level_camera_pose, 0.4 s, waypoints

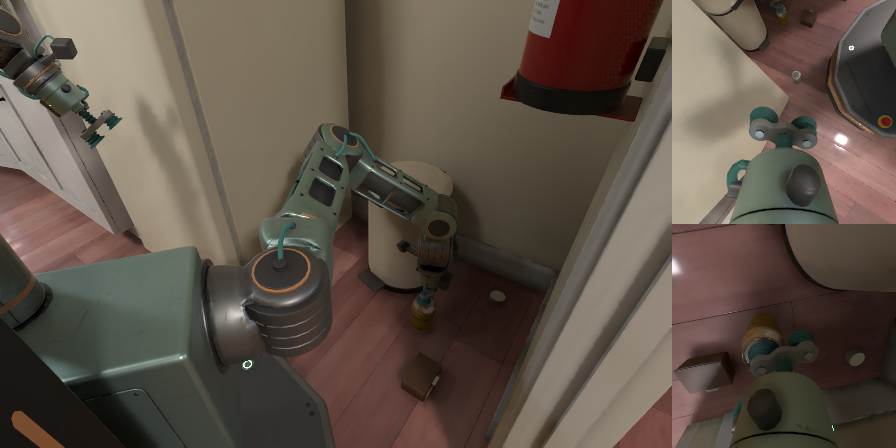R 195 758 653, 4 99 15, 52 -15 84, 0. L -415 270 621, 49 87 7, -37 29 -88, 40. Camera 869, -3 62 78, 100 5 0
R549689413504599515552485584000 L396568405549587507463529412040

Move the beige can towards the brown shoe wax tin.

R549691413504599516552484584040 L396567405
